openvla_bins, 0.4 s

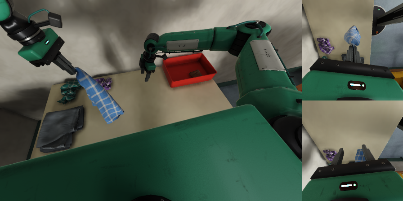R -42 -159 654, -23 53 81, 40 82 -42, 60. L -301 -114 389, 19 47 86, 0 88 -48, 3. Base. Head -14 60. Camera 799, 0 -50 -87

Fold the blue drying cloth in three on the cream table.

126 128 128 118 111 132 139 134 128 129 130 147 169 10 128 128 128 128 128
